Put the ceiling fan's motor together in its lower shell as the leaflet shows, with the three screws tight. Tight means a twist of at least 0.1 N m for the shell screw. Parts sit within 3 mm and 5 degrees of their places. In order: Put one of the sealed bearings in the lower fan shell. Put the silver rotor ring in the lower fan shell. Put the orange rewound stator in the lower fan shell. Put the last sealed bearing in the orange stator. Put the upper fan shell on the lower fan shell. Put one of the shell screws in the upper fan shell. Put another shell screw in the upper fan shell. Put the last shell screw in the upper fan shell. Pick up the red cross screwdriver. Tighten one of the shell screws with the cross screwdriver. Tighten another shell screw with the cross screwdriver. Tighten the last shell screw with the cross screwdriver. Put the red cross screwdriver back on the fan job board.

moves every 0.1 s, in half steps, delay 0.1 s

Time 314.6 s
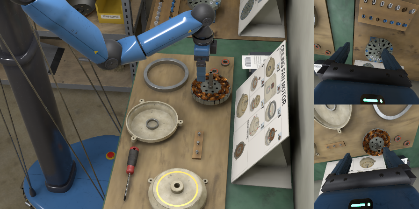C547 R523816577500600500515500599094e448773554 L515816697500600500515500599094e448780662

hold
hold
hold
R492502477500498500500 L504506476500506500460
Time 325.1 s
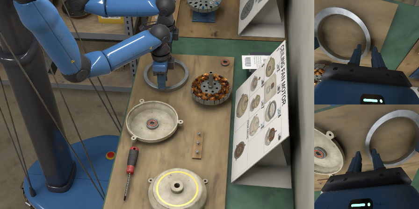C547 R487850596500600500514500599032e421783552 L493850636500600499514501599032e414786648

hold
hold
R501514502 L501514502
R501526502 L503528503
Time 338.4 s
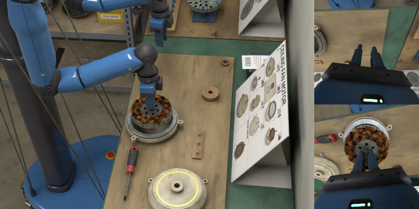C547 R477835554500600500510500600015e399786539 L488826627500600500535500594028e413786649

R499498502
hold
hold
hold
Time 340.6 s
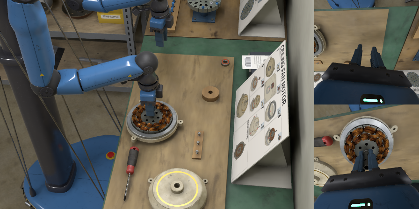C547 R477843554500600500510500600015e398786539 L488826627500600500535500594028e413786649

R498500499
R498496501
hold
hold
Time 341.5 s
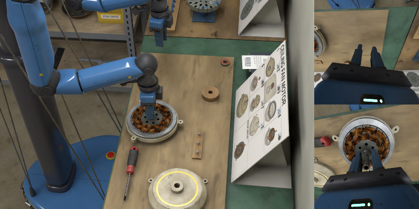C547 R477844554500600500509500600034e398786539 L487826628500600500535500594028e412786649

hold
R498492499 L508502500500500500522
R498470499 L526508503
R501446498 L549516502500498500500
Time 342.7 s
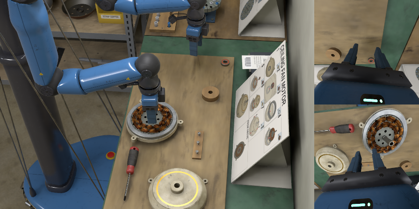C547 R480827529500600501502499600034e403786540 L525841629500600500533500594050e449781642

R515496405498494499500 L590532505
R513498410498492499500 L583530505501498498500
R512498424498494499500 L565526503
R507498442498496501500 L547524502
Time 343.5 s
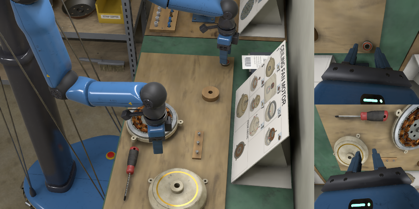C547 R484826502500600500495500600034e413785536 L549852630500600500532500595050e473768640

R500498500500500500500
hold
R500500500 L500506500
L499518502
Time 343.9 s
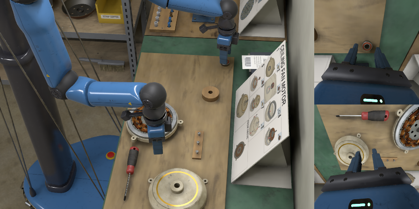C547 R484826502500600500495500600034e413785536 L548852630500600500532500595050e473768640

L501526502
L501524502
L500516500
L498512499
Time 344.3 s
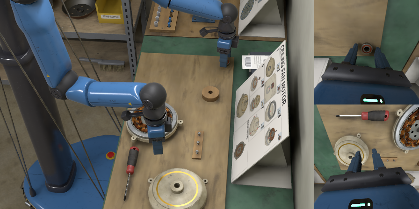C547 R484826502500600500495500600034e413785536 L549858631500600500532500595050e476766640

L500506500500500500460
L500502500500500500460
L500500500498500499460
L500500500498500499460
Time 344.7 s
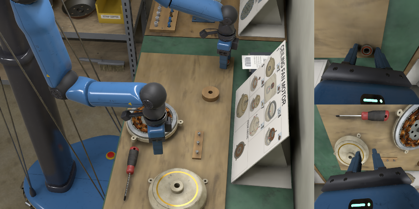C547 R484826502500600500495500600034e413785536 L549859631500600500532500595041e477765640

L500500500500500500466
hold
L497492497
L489476487
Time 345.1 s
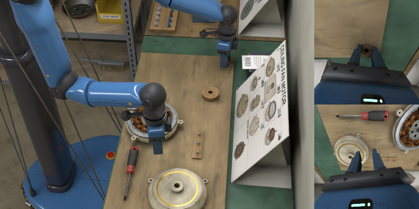C547 R484826502500600500495500600034e413785536 L549859631500600500532500595033e476766640

L473464470
L448462445
L432466428
L427470423
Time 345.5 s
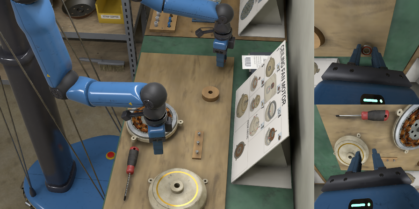C547 R484826502500600500495500600034e413785536 L541852622501600500532500595033e462775637

L429470424
L429470424
L429470424
L429470424
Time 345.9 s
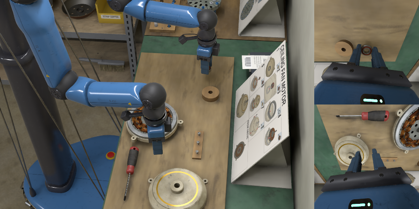C547 R484826502500600500495500600034e413785536 L525845605501600500532500595033e449780634

L430470422
L430470422
L427470423
L429470424499500502500
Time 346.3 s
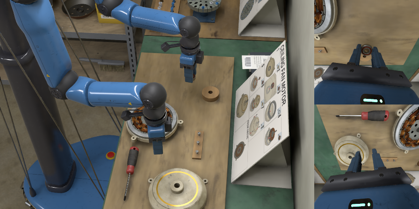C547 R484826502500600500495500600034e413785536 L509838588501600500532500595033e441782632

L431470424
L429470424
L430470422
L430472422
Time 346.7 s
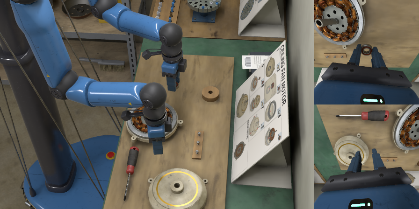C547 R484826502500600500495500600034e413785536 L493831571501600500532500595033e437782628

L432476426
L444484438
L458492454
L472504472
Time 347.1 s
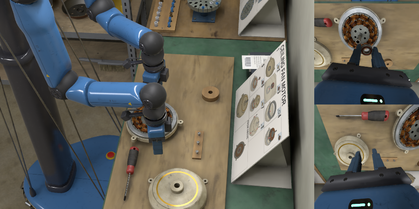C547 R484826502500600500495500600034e413785536 L480827557501600500532500595033e436781622

L486508484
L496504493
hold
hold
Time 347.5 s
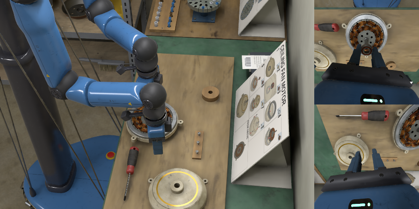C547 R484826502500600500495500600034e413785536 L477828554500600500532500595033e436781621

L498500499
L498502499
L498506499
L500508500
L500510500
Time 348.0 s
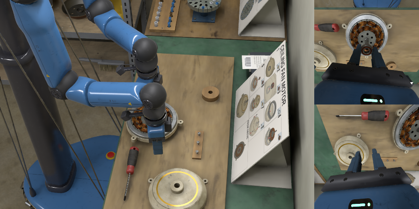C547 R484826502500600500495500600034e413785536 L477829553500600500532500595033e435781621

L499510502
L499510502
L500510500
hold
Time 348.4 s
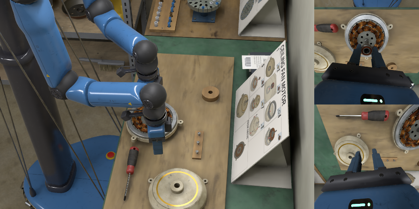C547 R484826502500600500495500600034e413785536 L477832554500600500532500595033e435781621

hold
hold
hold
L500512500
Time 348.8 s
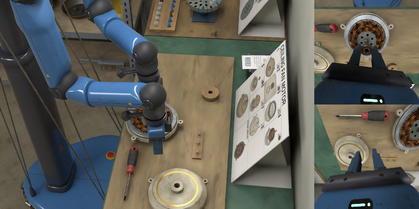C547 R484826502500600500495500600034e413785536 L477832554500600500532500595033e435781621

L500526500
L500538500
L500544500
L500540500
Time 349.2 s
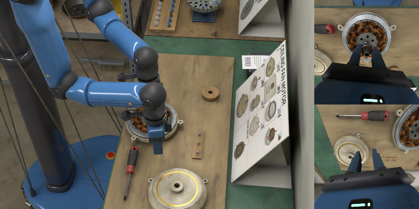C547 R484826502500600500495500600034e413785536 L477840554500600500532500595033e435781622

L500532500
L500522500
L500512500500500500518
L498506499
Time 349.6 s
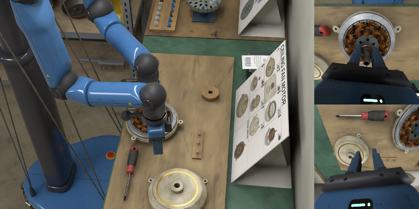C547 R484826502500600500495500600034e413785536 L477846554500600500532500595033e435781621

hold
hold
hold
hold
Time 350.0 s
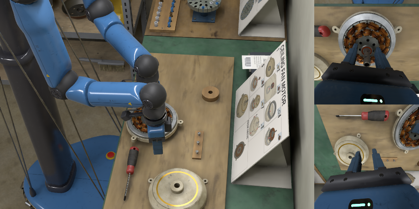C547 R484826502500600500495500600034e413785536 L477846553500600500532500595051e435781621

R501500498500500500524 L499494502
R508508486500498500500 L499474502
R518516470500496500500 L501450502
R529526454500496500500 L502426509
R536534441500496500500 L503416521
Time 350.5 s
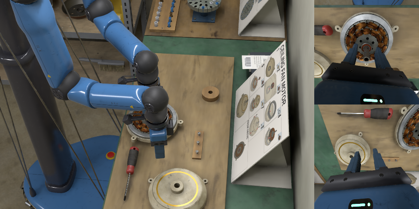C547 R486829497500600500493500600052e418784532 L477838554500600500532500595051e435781622

R538536435500494500500 L508444556
R537534437500494500500 L514478590
R531530452498496499500 L513496607500502500500
R521526466499496498500 L513498609
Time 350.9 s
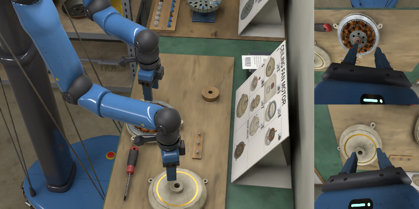C547 R495837483499600501489499599058e428781525 L479827568500600499532500595051e431784633

R511522480 L513498609
R504518491 L513496607
R501512496498500499500 L513498607502502501500
L514498603
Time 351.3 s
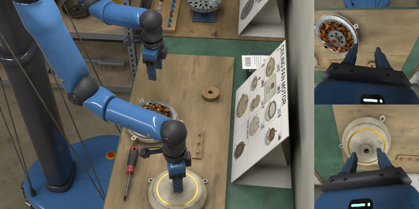C547 R497842479500600500488500599058e430780523 L482827592500600499533501594051e422786645

L512498588
L510498571
L507500552
L504500532
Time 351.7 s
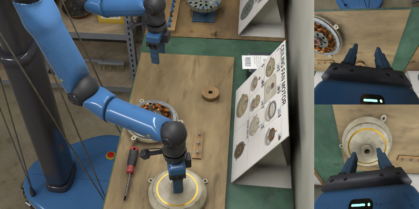C547 R497842479500600500488500599058e430780523 L485826610500600499534501594051e417786648

L502500515
hold
hold
hold
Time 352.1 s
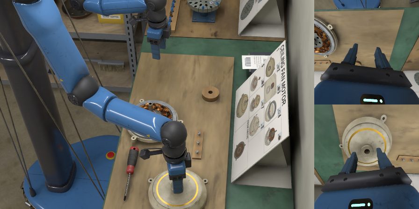C547 R497842479500600500488500599058e430780523 L485826613500600500534500594051e416786649

hold
hold
R502500501
hold
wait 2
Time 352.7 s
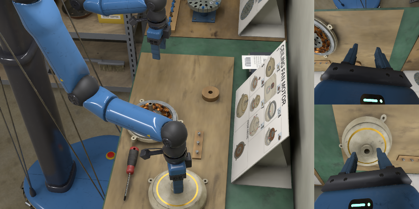C547 R497842479500600500488500599058e430780523 L485826613500600500534500594051e416786649

R500516500
R499532502
R499530502
R500522500
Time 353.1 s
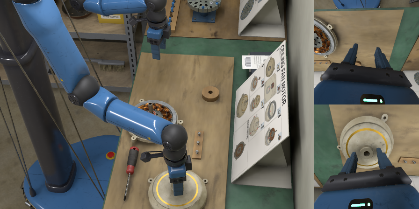C547 R497847480500600500488500599058e430780523 L485826613500600500534500594051e416786649

R500516500
R500512500500500500460
R500504500500500500460
R500500500500500500460
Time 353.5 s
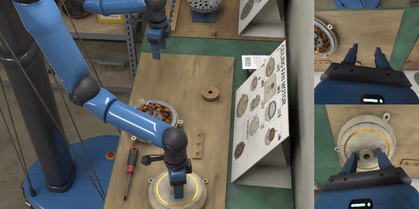C547 R497850479500600500488500599053e431780523 L485826613500600500534500594051e416786649

R500500500500500500460
R500500500500500500460
hold
R500496500
R499480504
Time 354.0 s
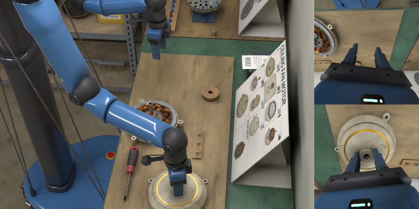C547 R497850480500600500488500599041e431780523 L485826613500600500534500594051e416786649

R496458514500504500500
R490448539500510500500
R481444565500514500500
R478446575500516500500
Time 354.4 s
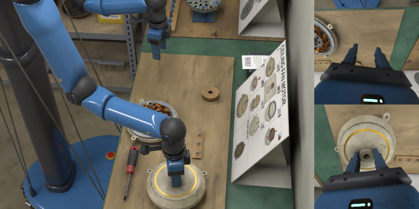C547 R495840487500600500495500600041e426782528 L485826612500600500534500594051e416786649

R478450577500518500500
R480452577500518500500
R480452575502518501500
R478454575502518501500
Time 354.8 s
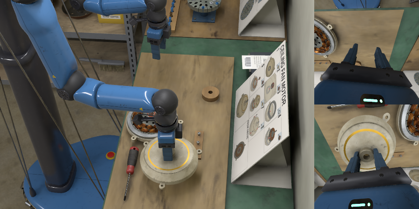C547 R491829505500600500509500600041e418785535 L485826613500600500534500594051e416786649

R478454577500518500500
R480454577501518498500
R479456579501518498500
R478472583501518498500
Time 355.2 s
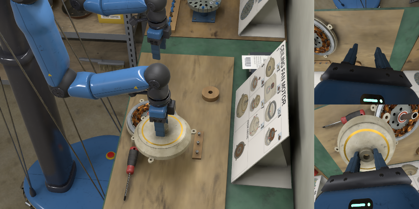C547 R486820522501600499523501597041e411786539 L485826613500600500534500594051e416786649

R478488585501520496500
R475496588502520499500
R475498588502520501500
R475500588502520501500
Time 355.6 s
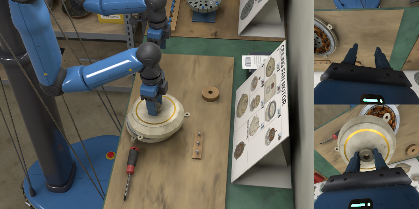C547 R481819541502600499538500593041e404786540 L485826613500600500534500594051e416786649

R476504583504520501500
R483522556501514502500
R493540527501506504500
R497538510
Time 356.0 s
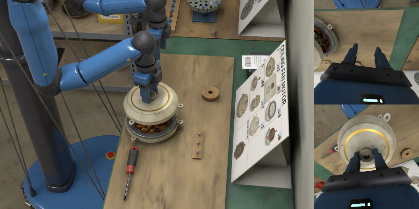C547 R477824553500600500547500588041e401786540 L485826613500600500534500594051e416786649

R499524502
R498510499
hold
R500496500
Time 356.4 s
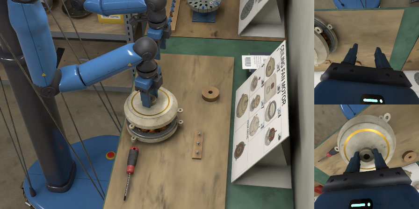C547 R477828553500600500547500588041e400786540 L485826613500600500534500594051e416786649

hold
hold
R500500500
R500502500498498499500
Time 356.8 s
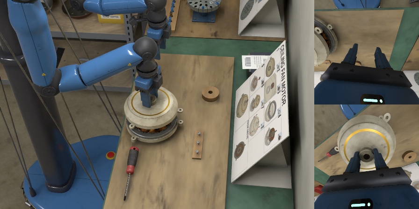C547 R477828554500600500547500588041e400786540 L485826613500600500534500594051e416786649

R498504501
R498506501
R500508500
R500508500
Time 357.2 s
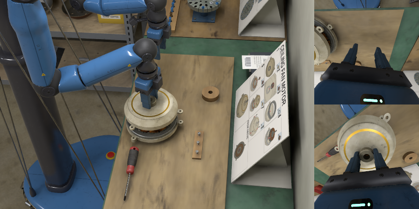C547 R477830554500600499546501589041e400786540 L485826613500600500534500594051e416786649

R500508500
R500508500
R500508500
R498508499
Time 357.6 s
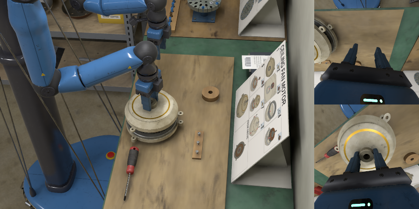C547 R477833554500600499546501589041e399786540 L485826613500600500534500594051e416786649

R498506501
R499506502
R500508500
R500508500
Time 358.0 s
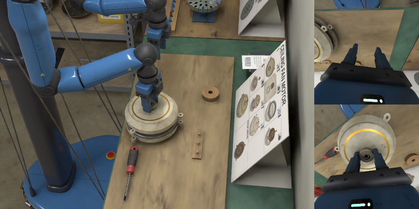C547 R477835554500600499546501589041e399786540 L485826613500600500534500594051e416786649

R498508499
R498508499
R500508500
R500508500
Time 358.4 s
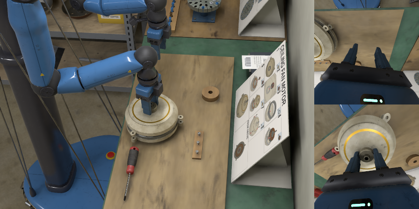C547 R477837554500600499546501589041e399786539 L485826613500600500534500594051e416786649

R500506500
R500506500
R499508502
R498508501
